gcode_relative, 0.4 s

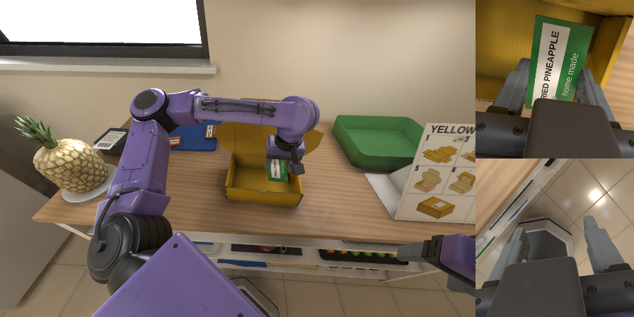R 390 -204 136, 26 0 -97, 0 -100 0, 67. L 460 156 115, 15 9 -98, 53 -85 0, 57. Base. Head 38 46. Camera 114 49 502, 55 43 -72, 62 -79 0

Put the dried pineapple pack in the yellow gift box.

T2 G91 G1 X-3.2 Y-0.5 Z-25.6 A0.4 B0.3 C-0.5 S52.5
